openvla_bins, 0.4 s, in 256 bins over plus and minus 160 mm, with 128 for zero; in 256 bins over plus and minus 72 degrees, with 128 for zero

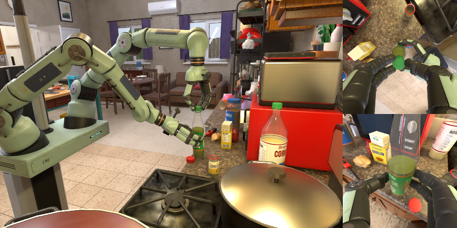R 118 110 1038, 88 44 19, 6 28 -96, 46, tips 0 -34 176, 15 34 178, -15 34 178. L 116 -37 992, 3 96 28, -84 18 -51, 19, tips 0 22 175, 15 -20 177, -15 -21 177. Camera 497, -3 -96 -28

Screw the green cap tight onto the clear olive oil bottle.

128 128 128 128 128 128 53 128 128 128 128 128 128 128 128 128 128 128 129 130 193 147 8 128 128 128 128 128 128 128 128 128
